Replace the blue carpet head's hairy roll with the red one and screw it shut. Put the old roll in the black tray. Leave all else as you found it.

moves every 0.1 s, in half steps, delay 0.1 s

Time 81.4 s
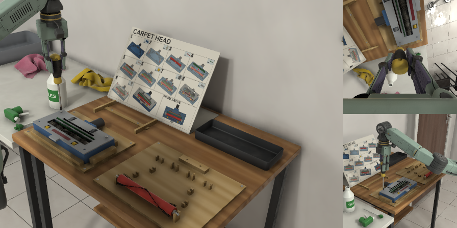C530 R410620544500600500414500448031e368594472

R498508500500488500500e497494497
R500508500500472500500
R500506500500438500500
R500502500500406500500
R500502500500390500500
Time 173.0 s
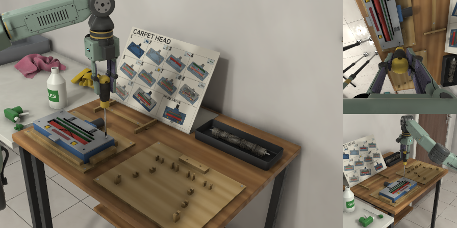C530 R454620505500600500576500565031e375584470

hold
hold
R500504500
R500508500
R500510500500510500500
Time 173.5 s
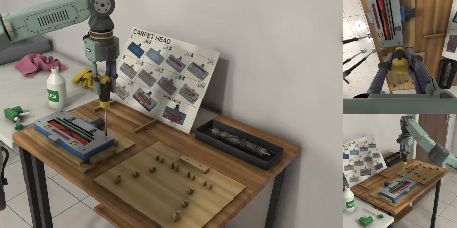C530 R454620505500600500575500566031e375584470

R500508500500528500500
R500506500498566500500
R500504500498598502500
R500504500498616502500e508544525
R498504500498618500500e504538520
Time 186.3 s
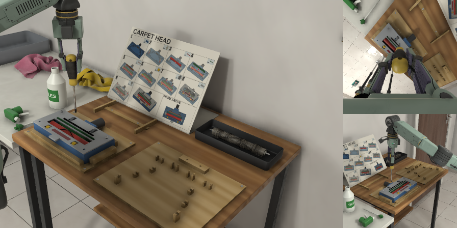C530 R425614532500600500597500522031e369584468

R455506539500386502500
R460506534502386502500
R466508530502384502500
R473508525500384500500
R481510517500384500500e499510506
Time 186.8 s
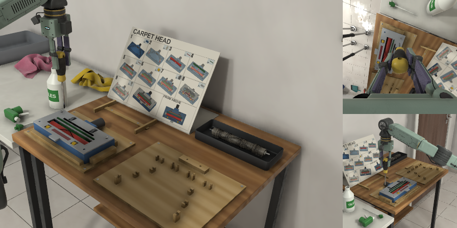C530 R412616543500600500517500599031e371583468

R488510509500390500500e495512505
R495512505500406500500e496504499
R498510502500428500500
R500506500500460500500
hold
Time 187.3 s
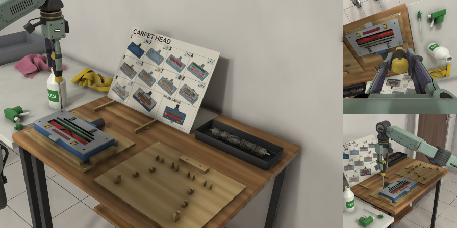C530 R410619545500600500438500578031e370584468

hold
hold
R500504498
R500508498
R500510498500510500500
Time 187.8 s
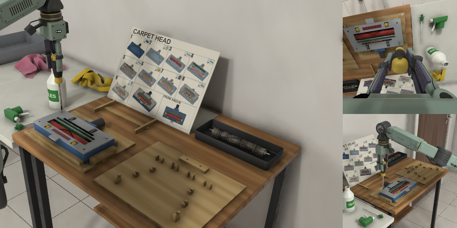C530 R410620544500600500436500577031e370584468

R500510500500528500500
R500506500500566500500
R500506500500600500500
R500506500498616500500
R500506500498618500500
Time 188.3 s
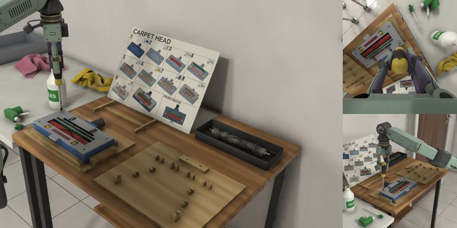C530 R410620544500600501487499599031e368586469

R500506500498618500500
R500504498498620500500
R500504498498618500500
R500504498498620500500
R500504498498620500500
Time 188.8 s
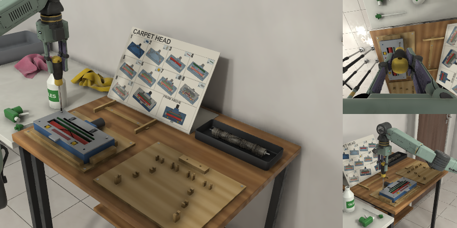C530 R410621544500600501582499557031e368590470

R500504498498618500500
R500504500498620500500
R500504500498618500500
R498504500498620502500
R498504500498620500500
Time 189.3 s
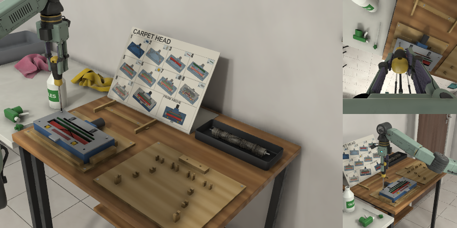C530 R410621544500600501583500445031e367593472

R498504500498620500500
R500504500498618502500e504498501
R500504500500616502500
R498504500500618500500
R498504500500620500500
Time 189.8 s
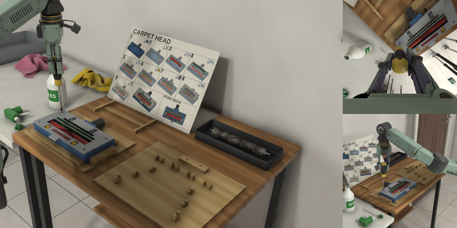C530 R410621544500600500499500400031e368594472

R500504500500616500500
R500504500500620502500e499492496
R500504502500620500500
R500504502500618500500
R500504502500618500500
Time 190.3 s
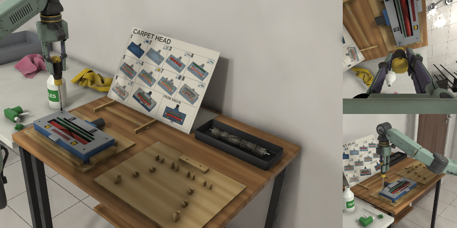C530 R410621544500600500411500455031e367594472

R500504500500618500500
R500502500500612500500
R500496500500568500500
R502488500
R502486500500500500500
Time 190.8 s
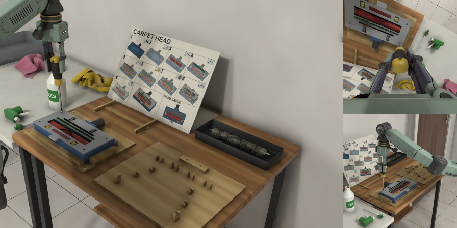C530 R410620544500600500407500536031e368596473

hold
hold
hold
R500500500500450500500
R500500500500400500500
R500500500500382500500
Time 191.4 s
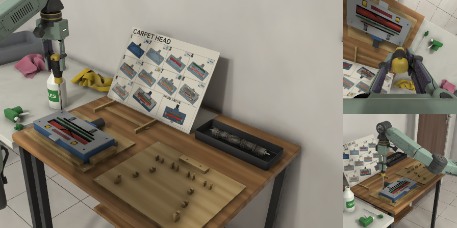C530 R410619544500600500403500523031e369595473

R500498500500386500500
R498500500500386500500e498484492
R500500500500386500500
R500498500500384500500
R500498500502386500500
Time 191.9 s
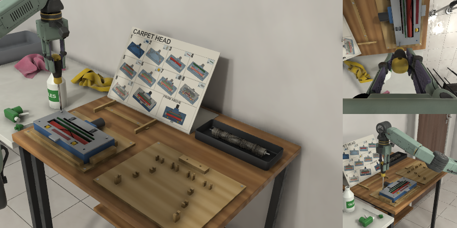C530 R410619544500600500441500419031e369591471

R500500500502386500500
R500500498500388500500
R498500500500386500500
R500500500500386500500
R500498500500384500500
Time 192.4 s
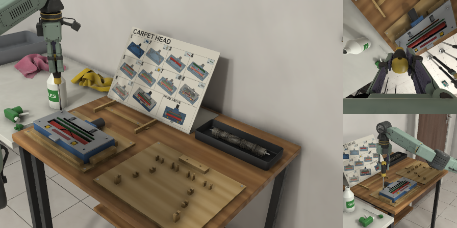C530 R410619544500600500531500405031e368589470

R500498500500386500500
R500500500502386500500
R500500500502386500500
R498498500500386500500
R500498500500384500500e502502502
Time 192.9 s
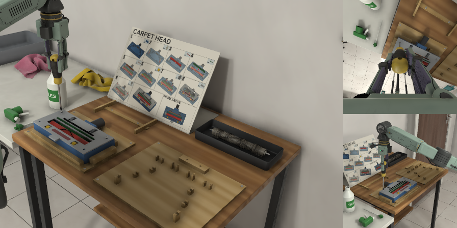C530 R410619544500600501598500481031e369585468

R502500500500384500500
R500500500500388500500
R500498500500386500500e500502502
R500498500500390500500
R500502500500410500500
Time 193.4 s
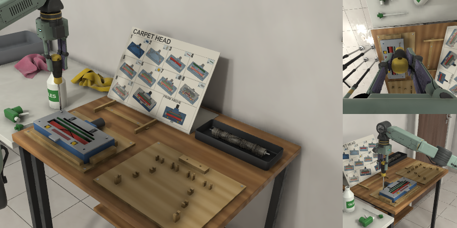C530 R410619544500600500557500582031e369585468

R500500500500434500500
R500498498500462500500
hold
hold
hold
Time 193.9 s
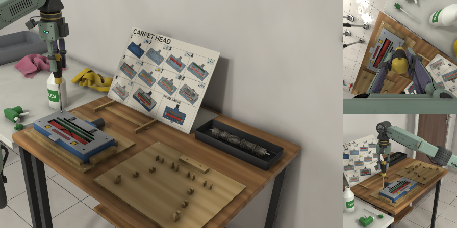C530 R410619544500600500519500598031e369583468

R498502502
R499504504
R501504504
R500506502500502500500
R500508500500512500500
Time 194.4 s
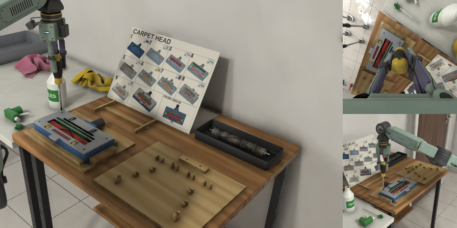C530 R410620545500600500519500598031e370584468

R500508500500528500500
R500504500500564500500
R500504500500598500500
R500504500500616500500
R500504498500616500500
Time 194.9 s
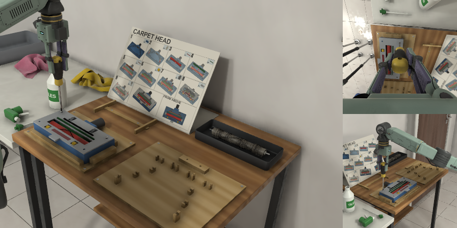C530 R410621545500600500575500566031e369587469

R500504500500618500500
R500504500498620500500
R500504500498620500500
R500504498500620500500
R498504498500616500500
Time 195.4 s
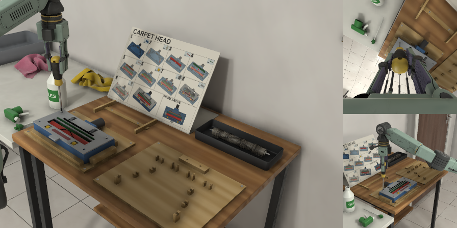C530 R411621544500600500593500463031e368591471

R498504500500620500500
R500504502498620502500
R500504502500618502500
R498504500500618502500
R498504500500620500500
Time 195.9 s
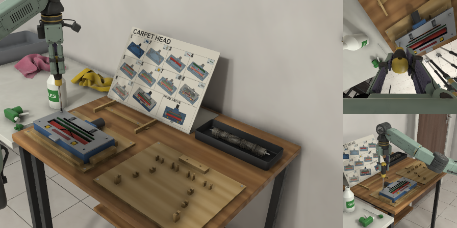C530 R410621544500600500521500402031e368593472

R500504500500620500500
R500504502500618502500
R500504502500620500500e502494498
R500504502500618500500
R500504500502618500500
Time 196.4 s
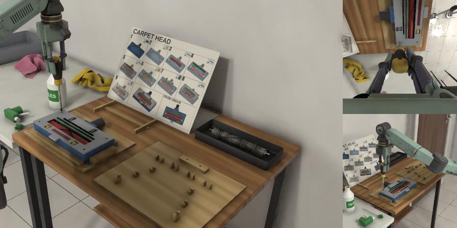C530 R410621544500600499422500437031e368594473

R500504500502618500500
R500504502500622500500
R502502502500612500500
R502496502500566500500
R500488500500512500500
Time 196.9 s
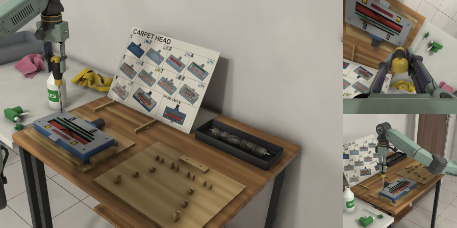C530 R410621544500600500407500536031e368596473

R500486500502450500500
R500494500502404500500
R500500500500384500500
R500500500500384498500
R500498500500388498500
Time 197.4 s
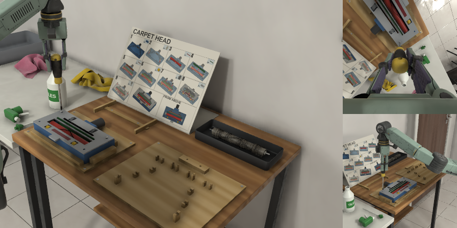C530 R410619544500600500405500470031e369594473

R500498500500386500500
R500500500500386500500
R500500500500386500500
R500500500500388500500
R500500500500384500500
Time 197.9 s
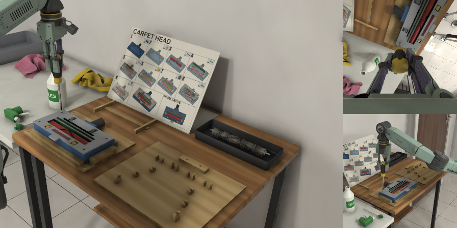C530 R410619544500600500479500402031e369591472

R500500500500386500500
R500498500500384500500
R500498500500386500500
R500498500500384500500
R498500498500384500500e499494496
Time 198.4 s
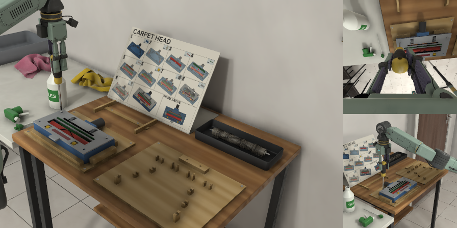C530 R410619544500600500574500433031e369588470

R498500500500384500500
R500500500500388500500
R502498500500388500500
R500498500500386500500
R500500500500386500500
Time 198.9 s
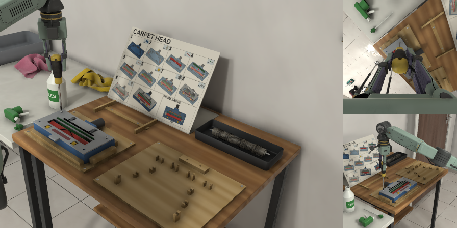C530 R410619544500600500594500533031e369586469

R500500500500386500500e502492498
R500498498500390500500e497508505
R498500500500410500500
R500500500500432500500
R502500500500464500500
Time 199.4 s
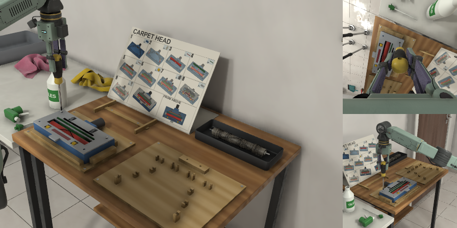C530 R410619544500600500530500596031e369585468

R502498500500488500500
hold
hold
R498504500
R498508500500502500500
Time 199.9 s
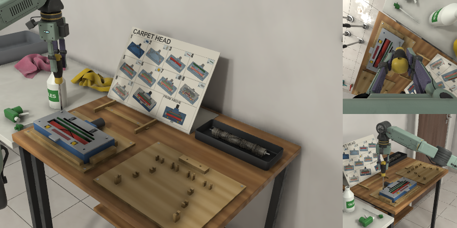C530 R410619544500600500519500598031e370584468

R498510500500512500500
R500510500500528500500
R500506500500564500500
R500504500498598500500
R500504500498612500500
